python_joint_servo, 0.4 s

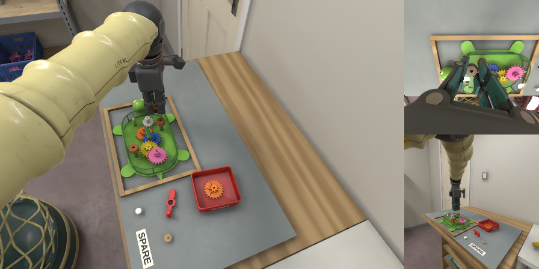R joints 125 31 59 92 -61 -78 -105, 794 -120 109, 2 0 -100, -41 -91 0, 21. Torso joints 462. Camera 668 -559 594, 32 49 -81, 88 -48 6
arm.servo_j([2.176, 0.539, 1.024, 1.608, -1.073, -1.366, -1.839])
arm.gripper.move(0.021)
torso.move(0.462)

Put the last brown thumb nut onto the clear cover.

arm.servo_j([2.137, 0.596, 1.131, 1.732, -1.134, -1.409, -2.478])
arm.gripper.move(0.000)
torso.move(0.463)
